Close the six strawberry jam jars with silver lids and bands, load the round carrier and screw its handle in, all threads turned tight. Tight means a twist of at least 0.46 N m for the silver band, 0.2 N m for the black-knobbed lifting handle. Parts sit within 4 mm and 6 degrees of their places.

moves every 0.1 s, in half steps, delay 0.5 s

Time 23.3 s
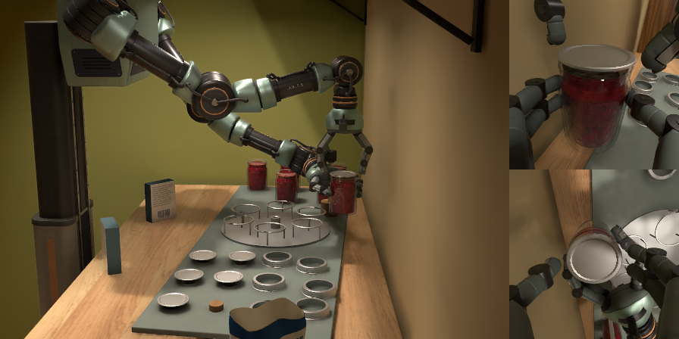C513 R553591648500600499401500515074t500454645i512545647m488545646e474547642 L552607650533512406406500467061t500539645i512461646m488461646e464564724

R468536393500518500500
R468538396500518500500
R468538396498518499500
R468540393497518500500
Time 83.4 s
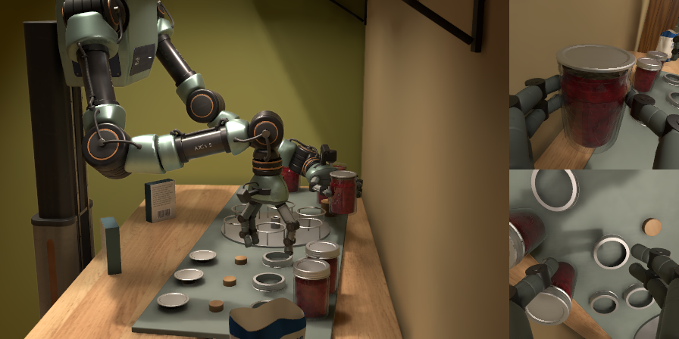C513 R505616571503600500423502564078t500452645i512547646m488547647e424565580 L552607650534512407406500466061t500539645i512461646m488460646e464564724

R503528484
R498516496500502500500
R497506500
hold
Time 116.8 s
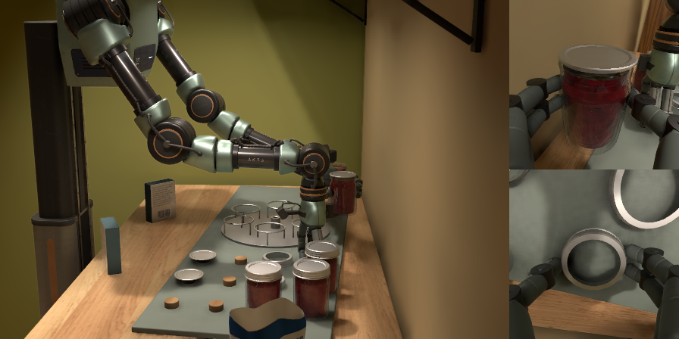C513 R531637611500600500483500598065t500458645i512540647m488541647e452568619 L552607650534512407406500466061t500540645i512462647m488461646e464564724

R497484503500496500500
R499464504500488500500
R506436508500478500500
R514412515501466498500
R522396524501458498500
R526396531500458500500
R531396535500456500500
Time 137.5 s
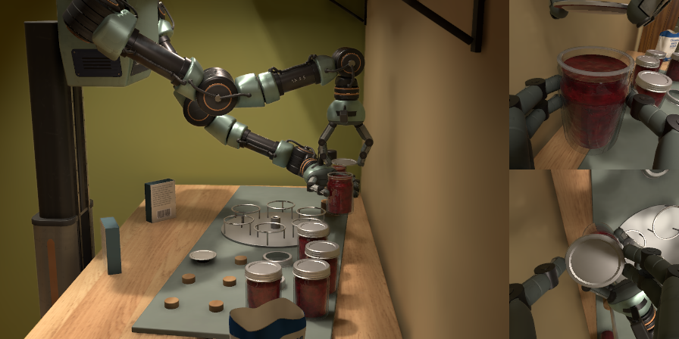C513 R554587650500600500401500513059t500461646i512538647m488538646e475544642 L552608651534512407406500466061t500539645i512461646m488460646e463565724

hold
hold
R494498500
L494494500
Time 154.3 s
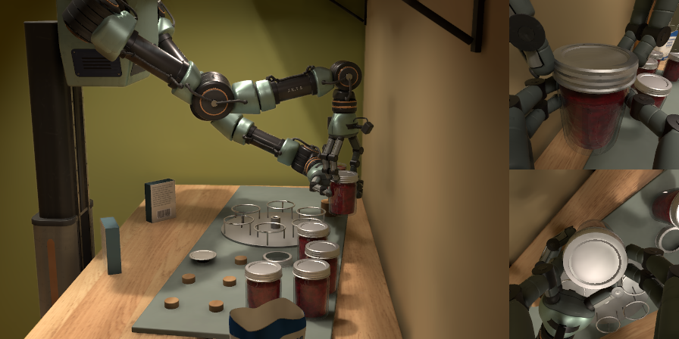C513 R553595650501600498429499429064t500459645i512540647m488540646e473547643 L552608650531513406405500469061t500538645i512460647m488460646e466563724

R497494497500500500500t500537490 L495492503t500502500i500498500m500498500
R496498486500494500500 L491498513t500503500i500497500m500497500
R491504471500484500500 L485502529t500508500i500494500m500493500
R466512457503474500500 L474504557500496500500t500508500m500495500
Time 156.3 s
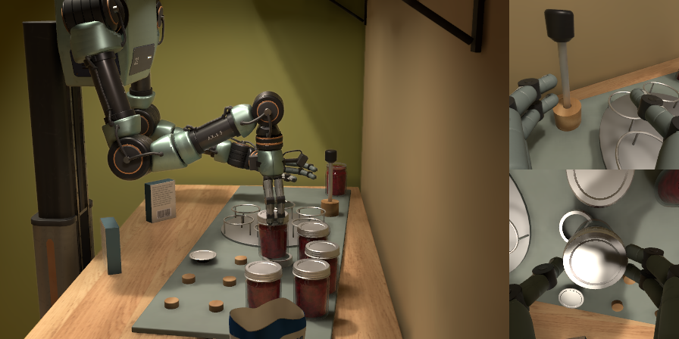C513 R507608606504600501522501403063t500460645i512540647m488540646e430576609 L533614724581512443443499418078t500548645i512453647m488453647e411578761

R498536487500482500500 L526510578500468500500
R496528499 L526510568500472500500
R497514500498498499500 L527510560500474500500
R499504502 L527514552500478500500
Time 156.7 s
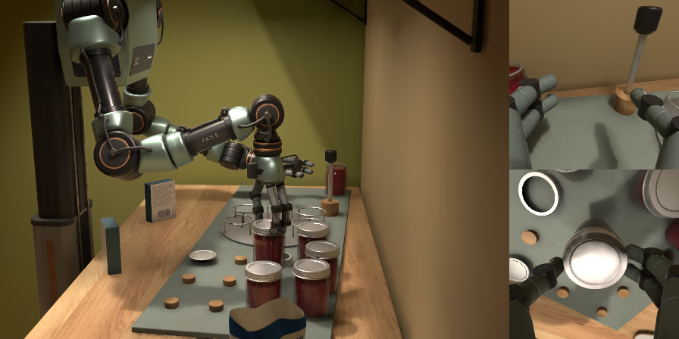C513 R506609589500600500554500416063t500460645i512540647m488540646e429571593 L537617747595512470470499405078t500548645i512453647m488453647e409577766

R499500502 L529514540500484500500
L522512524500490500500
L515508510
L506504502
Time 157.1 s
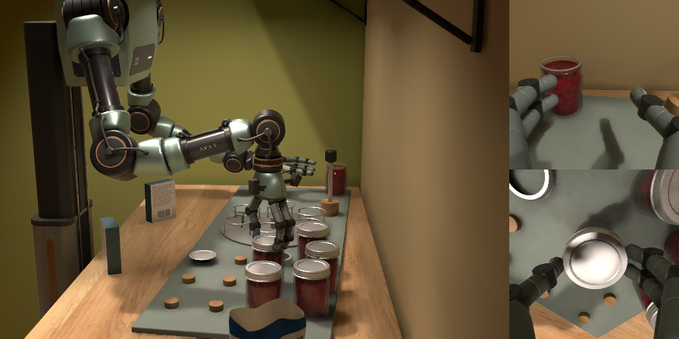C513 R506616587500600500561500420063t500460645i512540647m488540646e427572593 L543620763599513491491500400078t500548645i512453647m488453647e414577768

hold
hold
hold
hold
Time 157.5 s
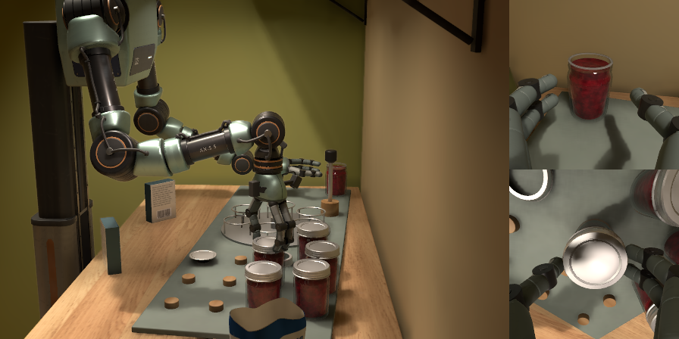C513 R506616587500600500561500420063t500460645i512540647m488540646e427572593 L548623769599513498498500400078t500548645i512453647m488453647e420577766

hold
R499498502 L500498500
L500500500
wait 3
R499498502500498500500t500519497i500484498m500484498 L504500501500498500500
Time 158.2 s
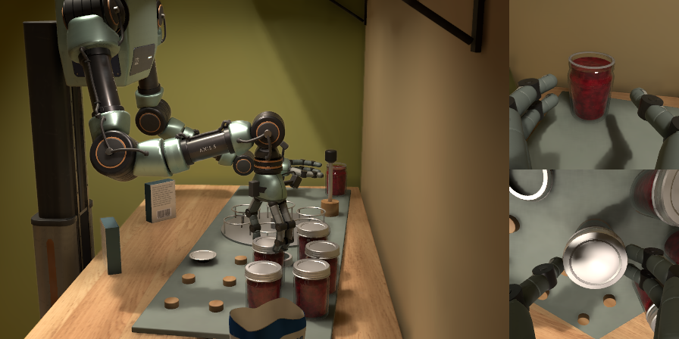C513 R506616587500600500561500420063t500460645i512540647m488540646e427572593 L549623769599513499499500400078t500548645i512453647m488453647e421577766

R499496502500496500500t500499500i500499500m500499500 L511502502
R497490500t500499500i500501500m500501500 L521506503501498498500
R497480500t500498500i500503500m500503500 L529510504
R495470503500492500500t500498500i500504500m500504500 L534512503500498500500
R489466509500480500500 L534512503
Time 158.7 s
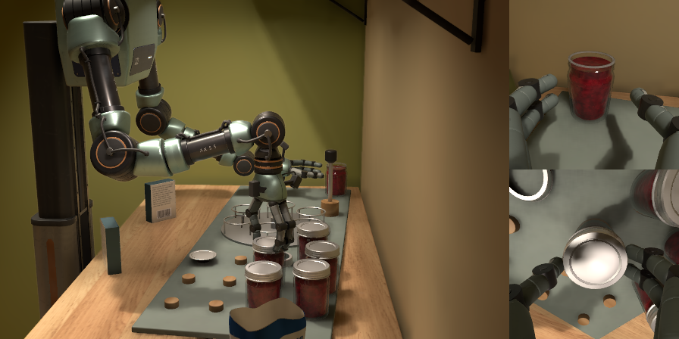C513 R506616588500600500561500421063t500460645i512540647m488540646e428572593 L549623769599513499499500400078t500548645i512453647m488453647e421578766

R471472525500460500500t500498500i500502500 L533512502
R451484542500444500500 L527510499
R432500560500432500500 L518506500
R424512569500430500500 L509502502
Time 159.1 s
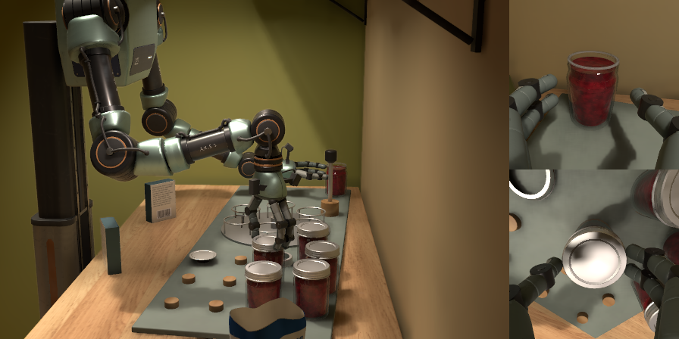C513 R506614588500600500562500422068t500457645i512542647m488542646e428572592 L554625770599512500500500400078t500548645i512453647m488453647e429578764

R423522571500430500500 L503500503
R424532569502430501500
R428540568502432501500
R432546563499436502500
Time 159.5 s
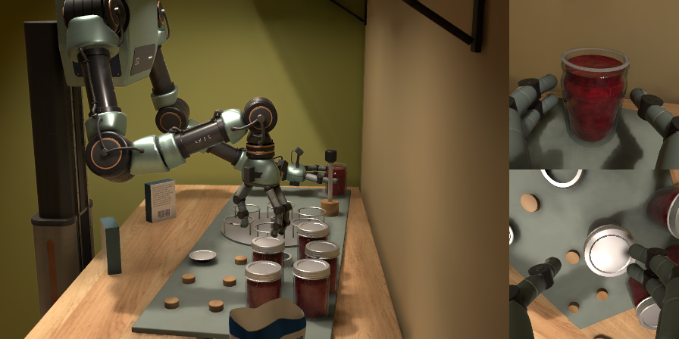C513 R499609594501600500585499447072t500455645i512545647m488544646e420574595 L562628770599512501501500400078t500548645i512453647m488453647e438576761

R439548556499438502500
R448546548502444501500
R461540533502454501500
R475534520500462500500
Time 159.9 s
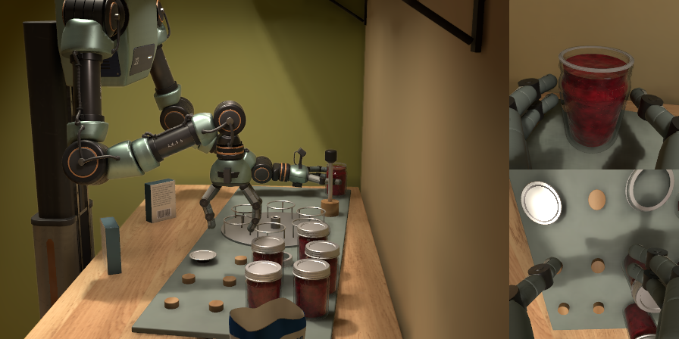C513 R482615610501600500600499498073t500455645i512545647m488544646e403579611 L562629770599512501501500400078t500548645i512453647m488453647e439576761

R485526511500472500500
R492518503500484500500
R497508500
R498500499500498500500
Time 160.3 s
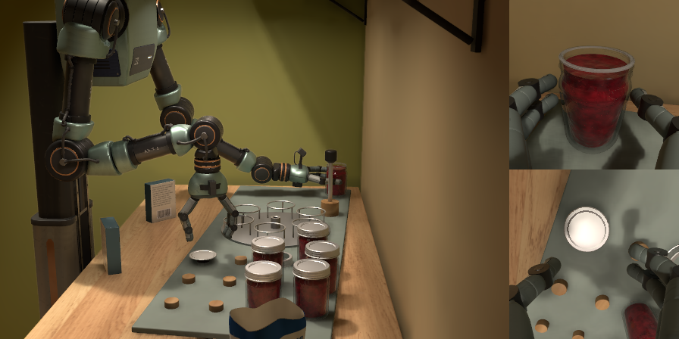C513 R470625622500600500592500540073t500455645i512545647m488544646e391578629 L563629770599512501501500400078t500548645i512453647m488453647e440576761

hold
hold
R500506500 L498498499t500496500i500504500m500504500
R500516500 Lm500505500
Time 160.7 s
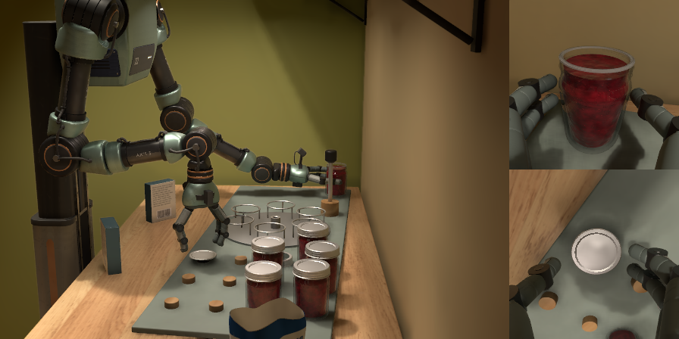C513 R468631624500600500583500556073t500455645i512545647m488544646e389578632 L563629770599512501501500400078t500548645i512453647m488453647e440576761

R500522500 L497498497t500496500i500504500m500505500
R500522500 Lt500497500i500505500m500505500
R498516499 Lt500495500i500505500m500505500
R498512499 Li500505500m500505500
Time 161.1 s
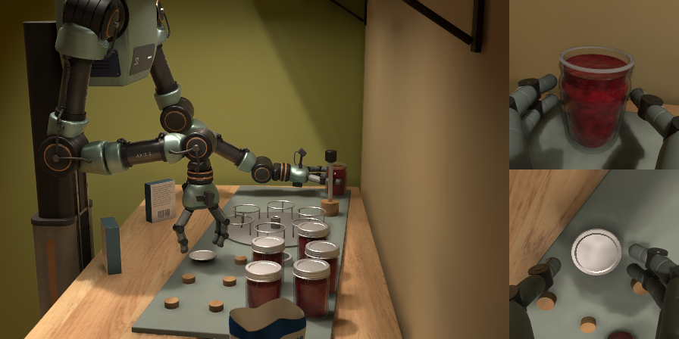C513 R468631624500600500583500556073t500455645i512545647m488544646e389578632 L563629770599512501501500400078t500548645i512453647m488453647e440576761

Lt500499500i500505500m500501500
Lt500494500m500505500
Lt500479497i500515498m500515498
Lt500466491i500524495m500526495
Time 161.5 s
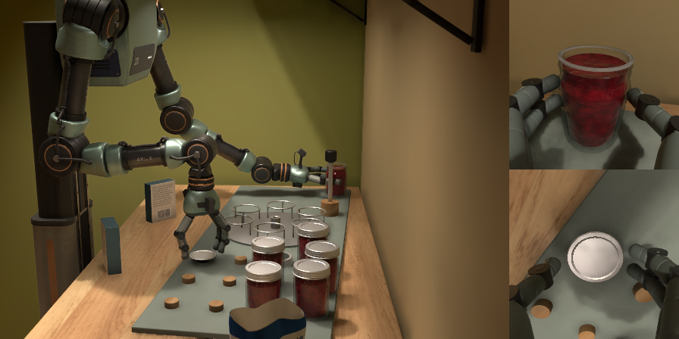C513 R468636624500600500583500556073t500455645i512545647m488544646e389578631 L563629770599512501501500400068t500544645i512458647m488458647e440576761

Rt500504500i500496500m500496500 Lt500463488i500528493m500529493
Rt500505500i500495500m500495500 Lt500463488i500530493m500531493
Rt500505500m500495500 Li500530492
Rt500505500i500495500m500495500
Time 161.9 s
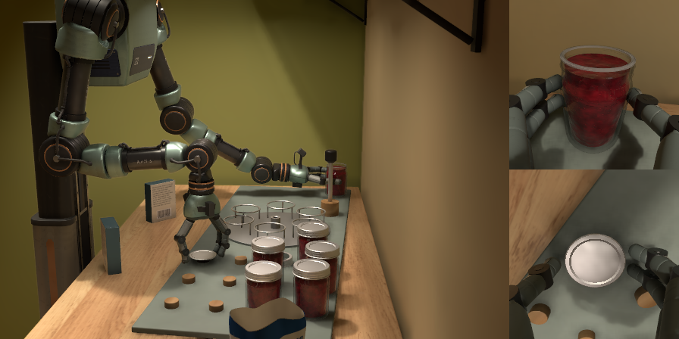C513 R468637624500600500583500556073t500455645i512545647m488544646e389578631 L562629770599512501501500400065t500542645i512461647m488460647e440576761

Rt500505500i500495500m500495500
Rt500505500i500495500m500495500
Rt500501500i500499500m500499500
Rt500503500i500498500m500498500
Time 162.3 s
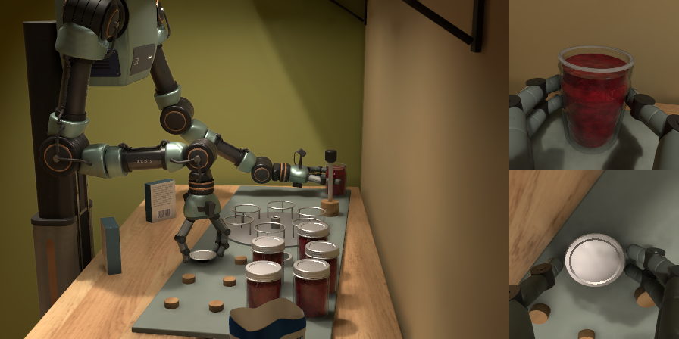C513 R468637624500600500583500556066t500458645i512541647m488541646e389578631 L562629770599512501501500400061t500539645i512461647m488460647e440576761

hold
Rt500504500m500497500
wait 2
R498488499501492498500 L498488499
R504474498501484498500 L495476496
R520460496501468498500 L483458483500508497500
R539448494501456498500 L469448468498516499500
R558444494500448497500 L460454455500522500500
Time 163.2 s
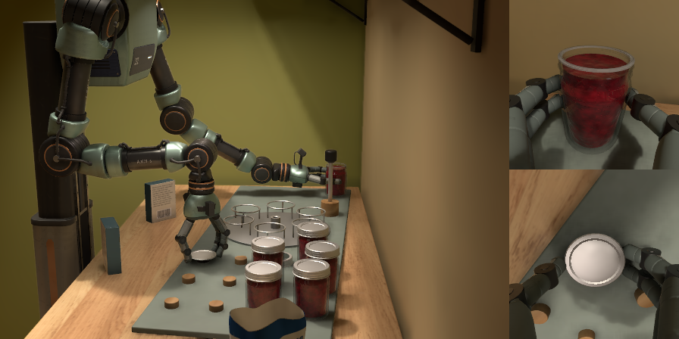C513 R468637624500600500583500556060t500461646i512538647m488538647e389578631 L563629770599512501501500400061t500539645i512461647m488460647e440576761

R572446493501446496500 L455468445501526498500
R580452495501448496500 L451480434500532497500
R582456497501450496500 L448486426498536499500
R581456501500448494500 L447492417500538500500
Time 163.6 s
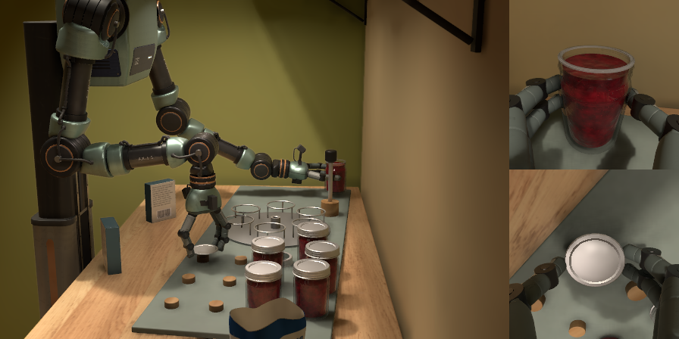C513 R470632623501600501575499567060t500461646i512538647m488538647e391578631 L561624768599512498498500400061t500539645i512461647m488460647e435577762

R581456504498448493500 L447494412500540500500
R580458508497450495500 L452496409498540499500
R580456511495450493500 L459496407498540499500
R579454515495450493500 L467496403500540500500
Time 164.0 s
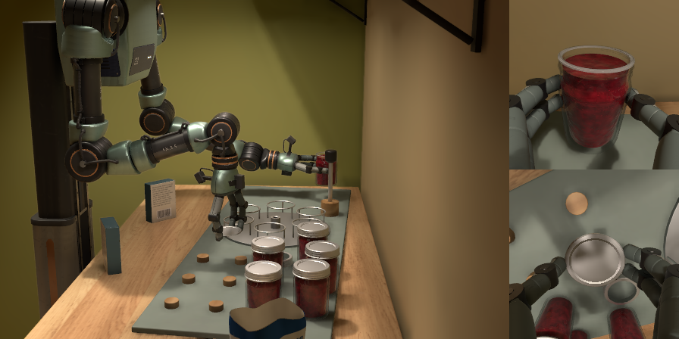C513 R486621622503600502543497590060t500461646i512538647m488538647e407581628 L552617756597511480479500402061t500539645i512461647m488460647e423578766

R578454517497450495500 L476494400500540500500
R578452523495448496500 L484494396500540500500
R574452527495446496500 L494492394498538499500
R572452533496446499500 L503490395498534499500
